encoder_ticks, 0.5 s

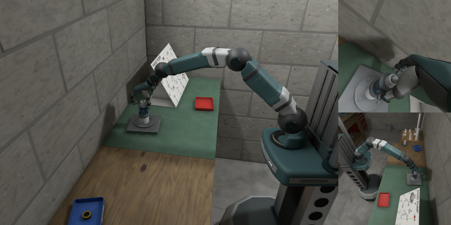R joints 24 42 71 28 0, 721 -275 888, 3 -1 -100, 91 -41 3, 71, tips 23 -1 124, 21 84 125, 4 84 126. Torso joints 485. Base. Camera 567 936 1572, 1 -85 -52, -100 -1 0
2319,2526,2854,2370,2052,71,23,-1,124,21,84,125,4,84,126,485,0,0,2048

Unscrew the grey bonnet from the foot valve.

2322,2470,2971,2286,2273,57,15,11,125,21,82,125,5,82,126,485,0,0,2047
